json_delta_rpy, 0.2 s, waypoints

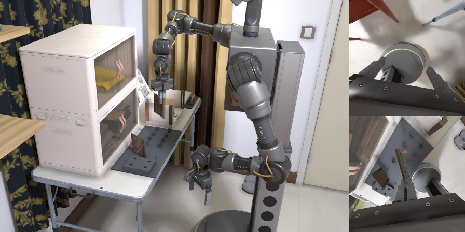R 459 -177 261, 1 0 -100, -72 -69 -1, 3. L 209 210 -10, 0 -1 -100, 65 -76 1, 110. Base. Camera 122 1481 1006, 14 -89 -44, -99 -17 2

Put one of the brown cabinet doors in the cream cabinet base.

{"right": {"position": {"x": -6.3, "y": -52.0, "z": 13.9}, "rotation": {"roll": 0.0, "pitch": 0.0, "yaw": -12.0}, "grip": 0.00}, "left": {"position": {"x": -0.2, "y": -0.1, "z": 0.1}}}
